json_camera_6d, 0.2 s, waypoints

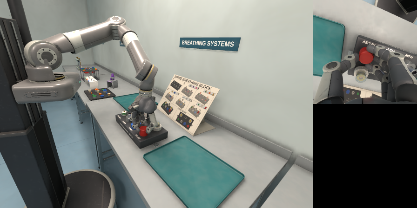R -61 119 730, -7 91 41, -77 -31 56, 37, tips 0 -27 175, 30 13 175, 0 33 179, -30 13 174. Base. Camera 487, 4 -92 -39
{"arm": {"position": [-0.061, 0.119, 0.730], "rotation": [-0.637, 0.275, -0.720, -0.768, -0.308, 0.561], "gripper": 0.037, "thumb": [0.000, -0.027, 0.175], "index": [0.030, 0.013, 0.175], "middle": [0.000, 0.033, 0.179], "ring": [-0.030, 0.013, 0.174]}, "base": [0.000, 0.000, 0.000]}

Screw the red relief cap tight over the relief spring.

{"arm": {"position": [-0.063, 0.119, 0.731], "rotation": [-0.747, 0.230, -0.624, -0.661, -0.347, 0.665], "gripper": 0.023, "thumb": [0.000, -0.010, 0.170], "index": [0.030, 0.016, 0.175], "middle": [0.000, 0.014, 0.174], "ring": [-0.030, 0.016, 0.175]}, "base": [0.000, 0.000, 0.000]}
